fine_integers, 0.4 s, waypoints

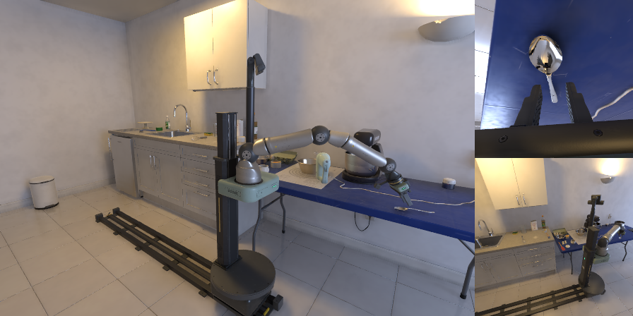R 757 393 790, 45 29 -84, -54 84 0, 30. Base. Camera 820 -1010 1284, -63 74 -23, 76 65 0
75713,39302,79029,-7236,24823,2171,2988,0,0,0

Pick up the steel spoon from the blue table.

78422,40654,76623,-7225,24766,2080,2988,-52,2,0
